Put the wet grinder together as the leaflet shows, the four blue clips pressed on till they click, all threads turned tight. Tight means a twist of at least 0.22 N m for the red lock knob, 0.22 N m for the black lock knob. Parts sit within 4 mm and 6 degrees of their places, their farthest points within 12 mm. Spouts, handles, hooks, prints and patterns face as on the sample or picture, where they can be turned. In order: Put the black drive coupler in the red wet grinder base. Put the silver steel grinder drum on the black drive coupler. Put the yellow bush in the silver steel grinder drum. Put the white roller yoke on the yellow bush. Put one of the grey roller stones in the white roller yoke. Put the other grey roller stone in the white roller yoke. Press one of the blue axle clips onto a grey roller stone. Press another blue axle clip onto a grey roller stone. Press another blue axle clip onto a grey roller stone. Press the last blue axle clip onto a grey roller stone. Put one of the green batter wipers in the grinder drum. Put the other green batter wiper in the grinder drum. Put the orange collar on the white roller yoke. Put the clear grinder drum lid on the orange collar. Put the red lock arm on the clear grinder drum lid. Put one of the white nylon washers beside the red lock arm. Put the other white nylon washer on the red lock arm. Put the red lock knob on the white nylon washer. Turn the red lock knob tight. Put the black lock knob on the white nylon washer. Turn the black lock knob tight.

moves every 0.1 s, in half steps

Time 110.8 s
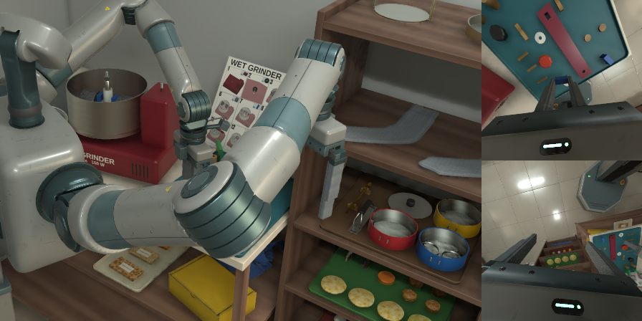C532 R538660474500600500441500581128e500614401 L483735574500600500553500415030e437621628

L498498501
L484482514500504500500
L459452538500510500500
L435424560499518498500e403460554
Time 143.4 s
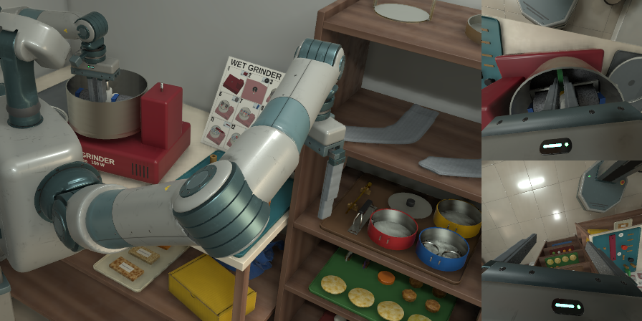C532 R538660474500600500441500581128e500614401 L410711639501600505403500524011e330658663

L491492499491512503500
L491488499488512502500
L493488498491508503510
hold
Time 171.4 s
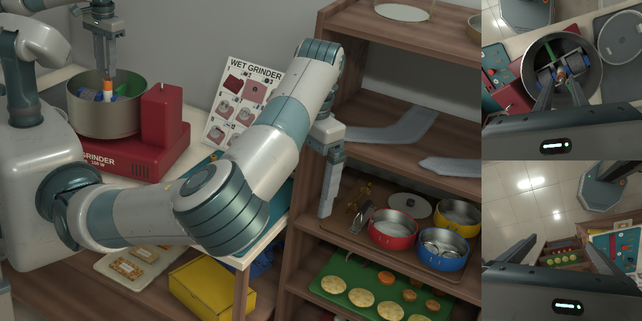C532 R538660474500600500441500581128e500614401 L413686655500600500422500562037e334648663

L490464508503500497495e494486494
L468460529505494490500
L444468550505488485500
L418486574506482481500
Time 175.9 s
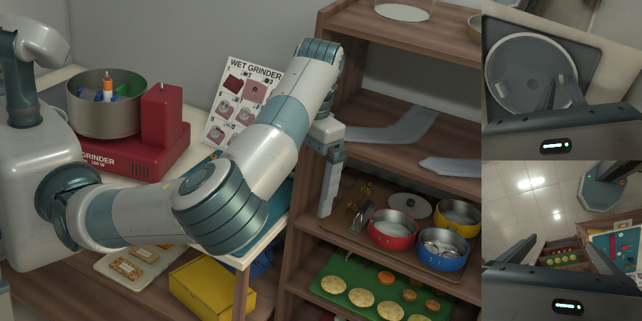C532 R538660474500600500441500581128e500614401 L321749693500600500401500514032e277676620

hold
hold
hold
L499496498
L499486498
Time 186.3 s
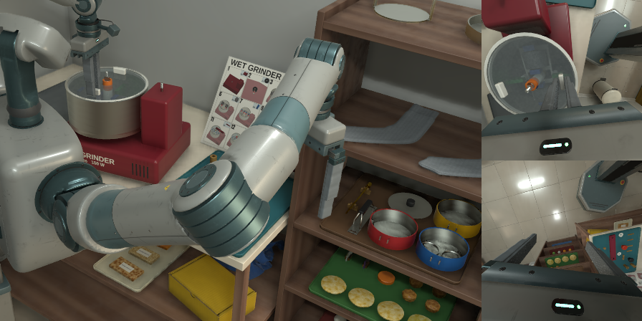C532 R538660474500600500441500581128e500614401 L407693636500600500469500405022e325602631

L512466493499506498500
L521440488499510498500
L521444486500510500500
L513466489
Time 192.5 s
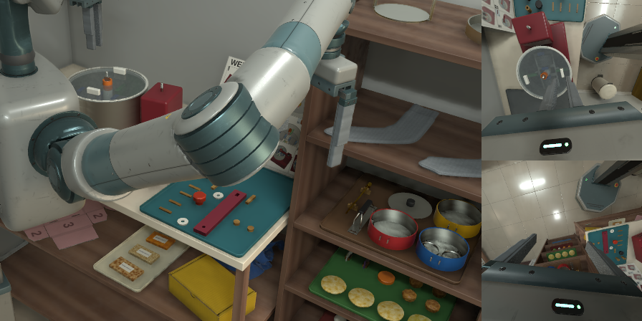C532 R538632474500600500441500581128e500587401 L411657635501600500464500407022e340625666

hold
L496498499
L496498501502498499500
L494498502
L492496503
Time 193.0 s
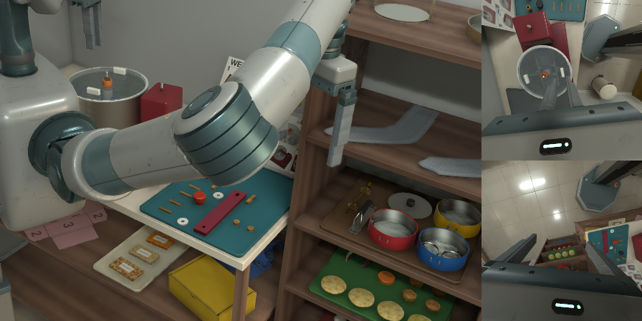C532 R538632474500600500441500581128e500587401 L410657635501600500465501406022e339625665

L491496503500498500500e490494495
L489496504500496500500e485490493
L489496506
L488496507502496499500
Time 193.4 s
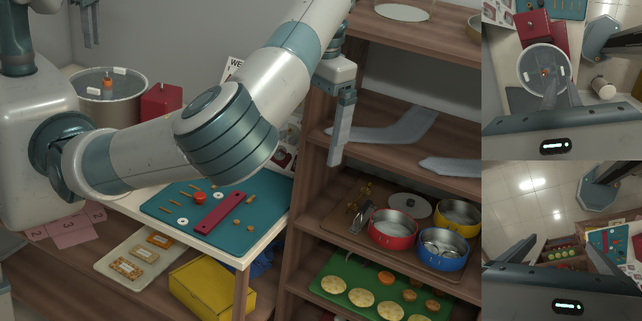C532 R538632474500600500441500581128e500587401 L409657636501600500466501406022e337624664

L488496507502496499500e483494493
L486496507502496499500e480494492
L484494508499494498500e475494490
L484496508499494498500e478498491
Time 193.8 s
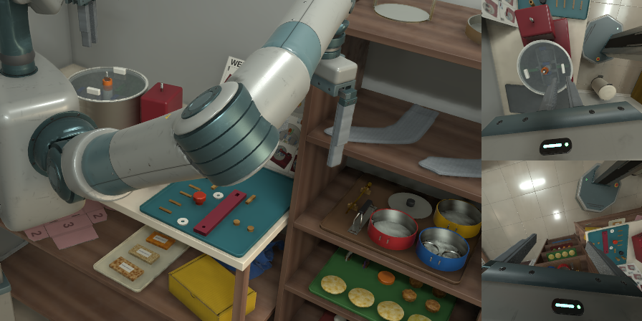C532 R538632474500600500441500581128e500587401 L407656638502600501469501405022e334624663

L482496509499494498500e475498490
L482498509499494498500e480500490
L480498509499494498500e475502490
L479498508499494498500e471502489
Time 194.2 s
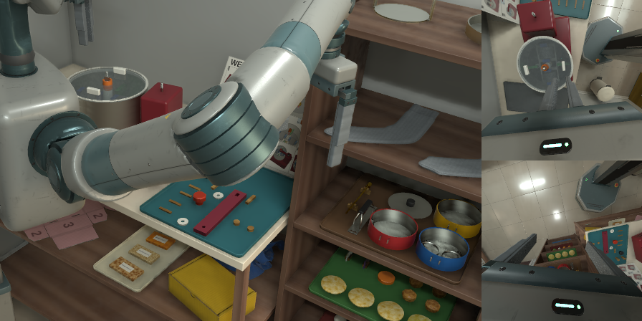C532 R538632474500600500441500581128e500587401 L404656639502600500472501404022e329624662

L479498508499494498500e468502488
L479498508499494496500e470504488
L479500508499494496500e472508489
L480502509499494496500e471512489
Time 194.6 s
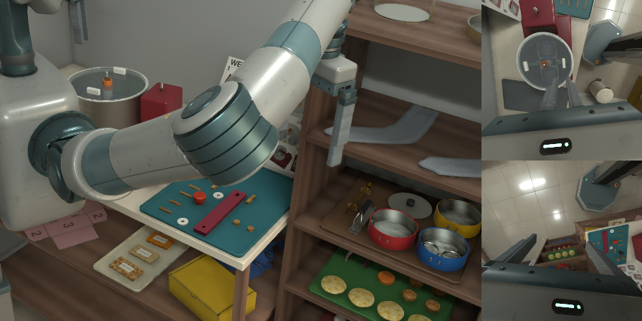C532 R538632474500600500441500581128e500587401 L401656641504600500476501403022e324625659

L480504509496494495500e470514488
L479506508496492495500e470516488
L481506507496494495500e468518488
L481508505496494495500e472520489
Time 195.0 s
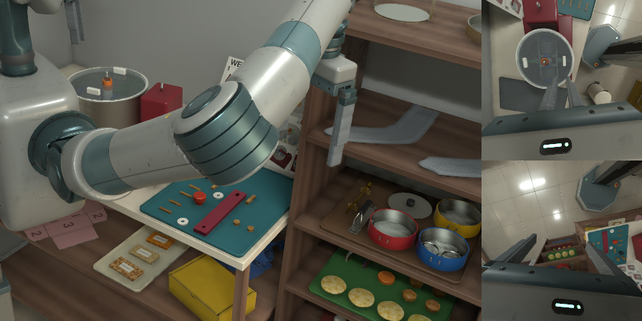C532 R538632474500600500441500581128e500587401 L398657642507600497479499402022e319627657

L482510504494496494500e472524489
L486510503493496492500e475528490
L489512504493496492500e475528490
L491512503493496492500
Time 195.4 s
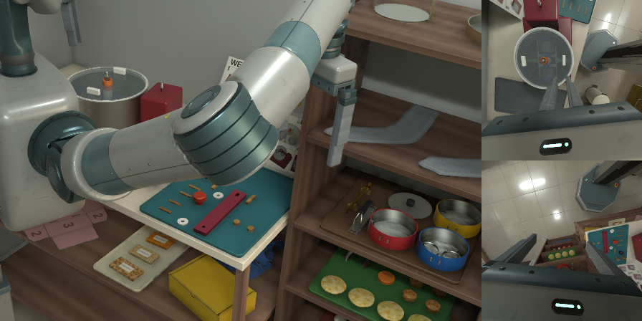C532 R538632474500600500441500581128e500587401 L396659643512599494482496402022e314632656

L492514501491498493500
L496514499491498493500
L499516498490500491500
L503516497492500490500
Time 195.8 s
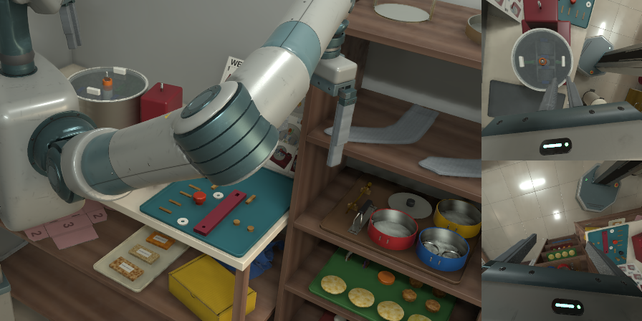C532 R538632474500600500441500581128e500587401 L395662644516598488482491402022e312638655

L505518496492502490500
Re501498504 L509518495490504491500e500540500
Re501498504 L514518493490506491500e506544504
L520516491490506489500
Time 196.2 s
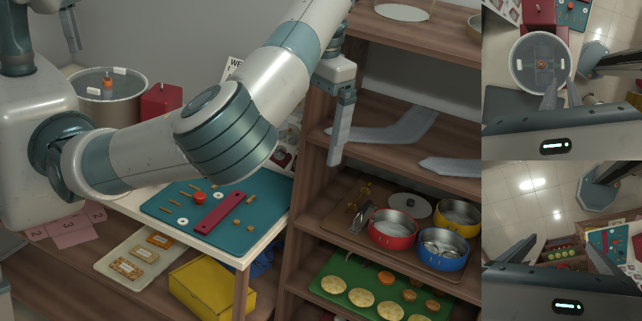C532 R538632474500600500441500581128e500587401 L396665643520597484480488403022e311644654

L527518486489510487500e517554511
L532520484489512487500e522554513
L532516484490512489500e531548516
L532514484492512490500e526538514
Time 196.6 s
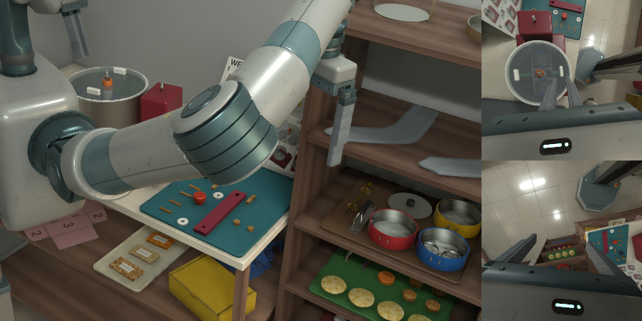C532 R538632474500600500441500581128e500587401 L402668641526594477473484405022e314652656

L534510483492512490500e533536516
L538508482492514490500e536532517
L539506479494514489500e540530517
L543504478495516491500e545522520
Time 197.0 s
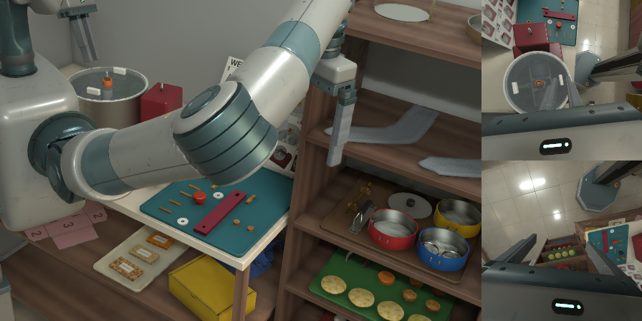C532 R538632474500600500441500581128e500587401 L408670638529591471465481408022e319657659

L542502476497516492500e548520521
L544500475497518492500e552516521
L544498474498518494500e555512523
L544496474498520494500e557504522
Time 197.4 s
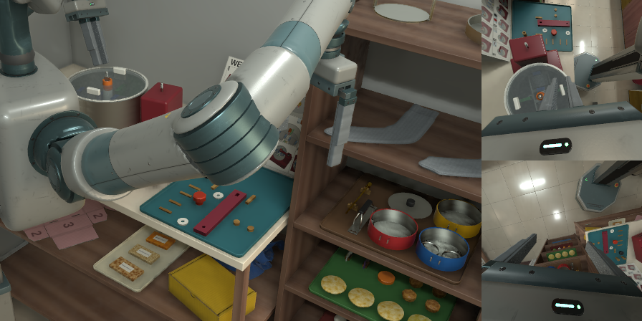C532 R538632474500600500441500581128e500587401 L416670635529590466455481412022e328660662

L543496472501520496500e557502522
L543494472501520496500e554496521
L542494470503520497500e561490521
L540492470503520497500e558488519
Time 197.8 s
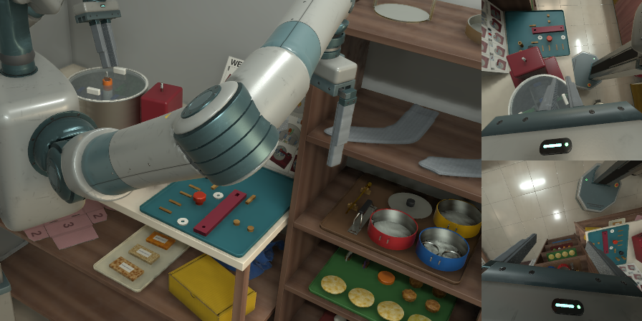C532 R538632474500600500441500581128e500587401 L423669630526589464445483418022e337660666

L540490470506520498500e558482519
L537490472506520498500e559480517
L535490473506520500500e557472516
L533490473509518501500e554466514
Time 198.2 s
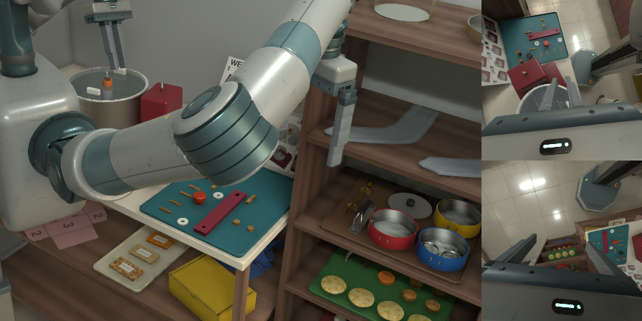C532 R538632474500600500441500581128e500587401 L429668626522591464436486425022e347656669

L531488474509518501500e553462512
L527488475511518502500e551458511
L525488476511516502500e552458509
L522488477511516502500e550454508
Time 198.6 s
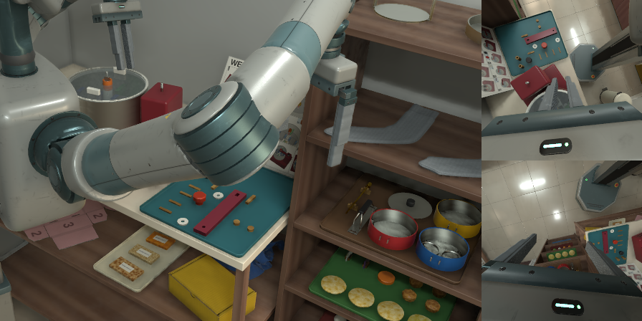C532 R538632474500600500441500581128e500587401 L435666622517593468429489431022e356649671

L520488480511514502500e544456503
L517488483512514504500e539450503
L516488486512514504500e540448500
L514488486512512504500e538450499
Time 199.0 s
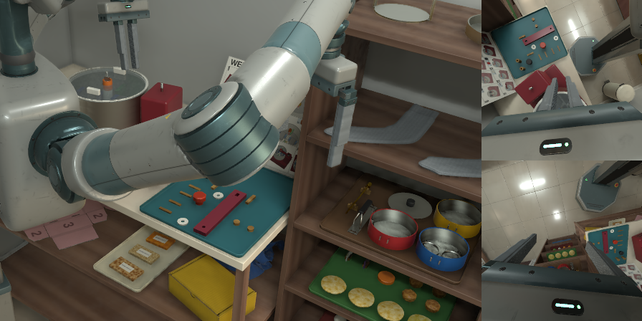C532 R538632474500600500441500581128e500587401 L438665619512596473423492436022e362641671

L512488487512512504500e535452498
L511488490514510503500e530446495
L509488490514510503500e530446494
L506488494514508503500e523450494
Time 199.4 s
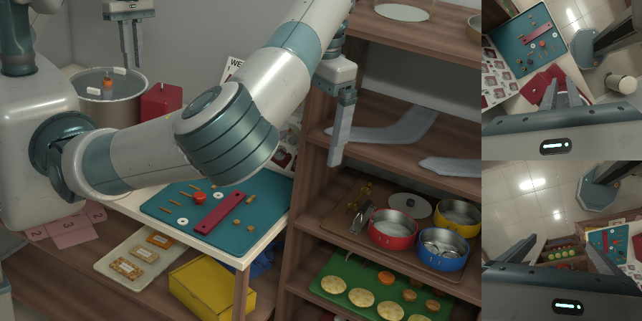C532 R538632474500600500441500581128e500587401 L440663617508598480420495440022e368633671

L504488494512506504500e521452492
L503490497512506504500e518452491
L504490499512506504500e518456491
L502490499512506504500e516456490
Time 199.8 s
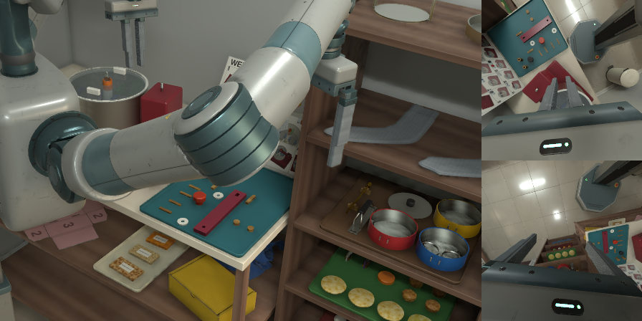C532 R538632474500600500441500581128e500587401 L441662617505599487418497443022e371625670

L502490499512504504500e516458490
L500490500510504505500e512462491
L499490503510502503500e509464490
L499490503510502503500e507466491
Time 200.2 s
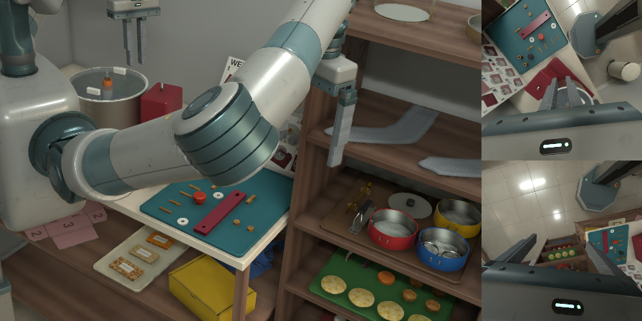C532 R538632474500600500441500581128e500587401 L442660617502600493417498445022e373618668

L499492503510502503500e507468491
L498492501e507474491
L496494501507502502500e506480494
L497494503
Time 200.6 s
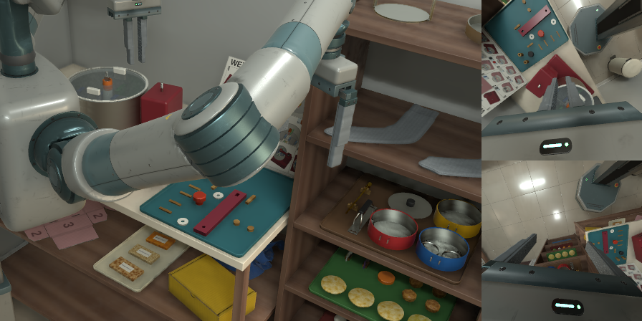C532 R538632474500600500441500581128e500587401 L442659617501600497416499445022e373613667

L497494503505502502500e504482494
L497494503505500502500e504482494
Le504484494
hold
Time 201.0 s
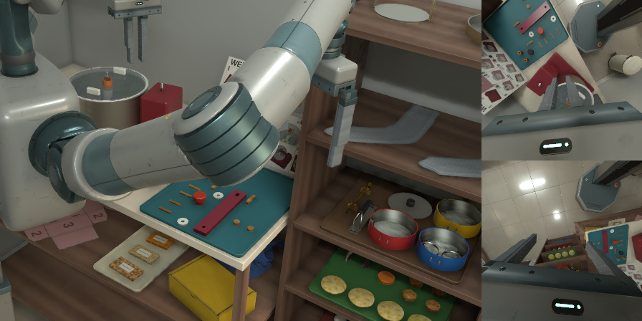C532 R538632474500600500441500581128e500587401 L442658618500600500416500446022e374610666

hold
hold
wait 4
L524534485500514500533
L552570468500528500500
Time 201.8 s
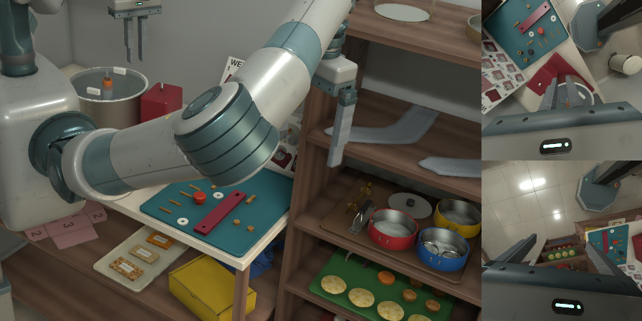C532 R538632474500600500441500581128e500587401 L442659618500600500415500447023e375610666

L576600457500540500500e600536500
L585606452502542499500
L585606452501542497500
L584606450499542498500
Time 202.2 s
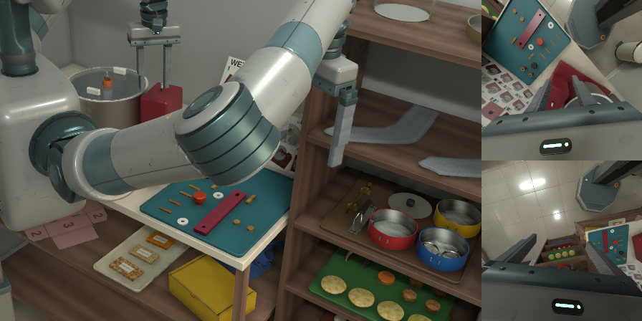C532 R538633474500600500441500581128e500587401 L456676611499600501405499467055e392617665

L583608453499542498500
L583608453499544498500e608562476
L583610453499544498500e604562471
L585608452499542498500
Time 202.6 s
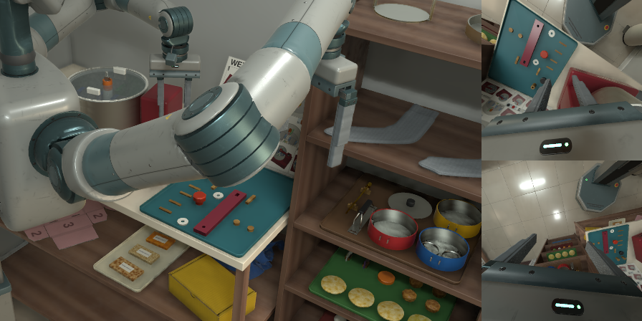C532 R538632474500600500441500581128e500587401 L470694603499600500400499492055e410627662

L585608454499542498500
L585608454499542498500
L585608454499542498500
L585608454501542497500
